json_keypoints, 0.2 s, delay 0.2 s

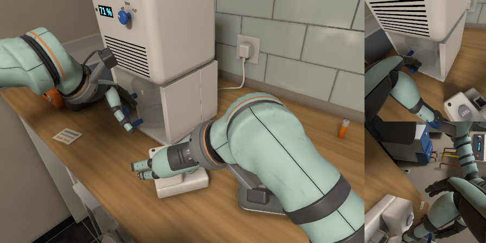R 331 -279 112, 69 17 -71, -24 97 0, 81, tips 13 -9 103, 18 88 104, 3 88 105. L 438 -208 147, -5 -52 -85, -98 -16 15, 81, tips 13 22 97, 18 -101 97, 3 -101 99. Camera 16 -324 425, 82 4 -57, -1 -100 -7
{"right": {"points": [248.6, -299.2, 197.0, 342.8, -328.1, 112.0, 319.1, -230.3, 112.1], "thumb": [12.6, -9.1, 103.4], "index": [17.6, 88.0, 104.4], "middle": [2.9, 88.2, 105.2]}, "left": {"points": [443.9, -145.4, 249.5, 388.7, -215.4, 154.8, 486.8, -199.6, 139.3], "thumb": [12.7, 22.2, 96.9], "index": [17.8, -100.9, 97.1], "middle": [3.1, -101.1, 98.7]}}

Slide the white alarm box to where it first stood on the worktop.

{"right": {"points": [255.1, -297.2, 186.5, 348.0, -321.1, 101.5, 326.7, -233.3, 101.6], "thumb": [12.6, -0.1, 104.4], "index": [17.6, 80.0, 105.4], "middle": [3.9, 83.2, 105.2]}, "left": {"points": [443.8, -145.2, 249.6, 388.6, -215.2, 154.8, 486.7, -199.4, 139.4], "thumb": [12.9, 22.9, 96.3], "index": [17.9, -101.0, 97.2], "middle": [3.0, -101.1, 98.7]}}
